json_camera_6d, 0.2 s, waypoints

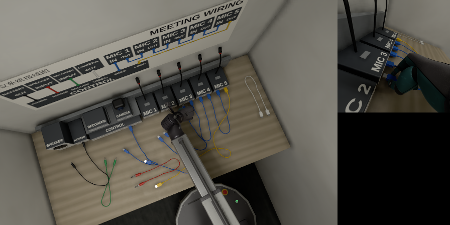R 92 -21 1399, -9 -14 99, 97 -25 5, 0, tips 14 36 121, 16 61 122, 6 33 77, -8 29 71, -16 29 63. Base. Camera 1404, 0 -18 -98
{"arm": {"position": [0.092, -0.021, 1.399], "rotation": [-0.240, -0.958, -0.155, 0.967, -0.250, 0.049], "gripper": 0.000, "thumb": [0.014, 0.036, 0.121], "index": [0.016, 0.061, 0.122], "middle": [0.006, 0.033, 0.077], "ring": [-0.008, 0.029, 0.071], "little": [-0.016, 0.029, 0.063]}, "base": [0.000, 0.000, 0.000]}

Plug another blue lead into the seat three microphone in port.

{"arm": {"position": [0.090, -0.027, 1.400], "rotation": [-0.240, -0.958, -0.155, 0.967, -0.250, 0.049], "gripper": 0.000, "thumb": [0.019, 0.063, 0.107], "index": [0.022, 0.031, 0.110], "middle": [0.006, 0.033, 0.077], "ring": [-0.008, 0.029, 0.069], "little": [-0.016, 0.029, 0.064]}, "base": [0.000, 0.000, 0.000]}
